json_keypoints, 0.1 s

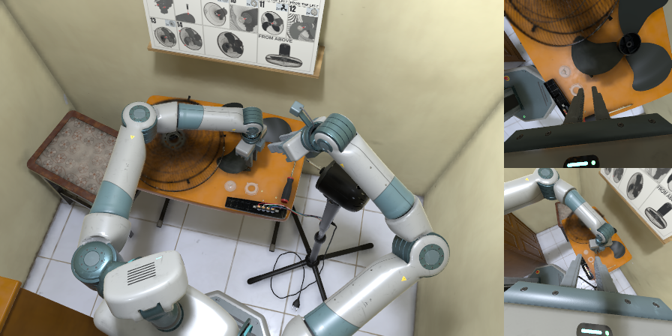R 566 -6 1185, 11 56 -82, 94 -33 -10, 31. L 663 145 777, -4 1 -100, 100 -4 -4, 19. Base. Camera 29 -257 2259, 37 23 -90, 48 -88 -3
{"right": {"points": [553.1, -73.3, 1283.5, 542.0, 2.9, 1187.9, 590.2, -14.1, 1182.6]}, "left": {"points": [668.3, 143.2, 897.2, 682.8, 143.9, 776.5, 643.4, 145.5, 778.2]}, "base": [0.0, 0.0, 0.000]}

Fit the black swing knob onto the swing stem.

{"right": {"points": [551.7, -129.1, 1340.3, 513.4, -45.7, 1258.8, 563.9, -47.6, 1249.4]}, "left": {"points": [679.0, 122.4, 846.4, 697.1, 138.3, 727.2, 657.8, 134.6, 727.2]}, "base": [0.0, -0.1, -0.001]}
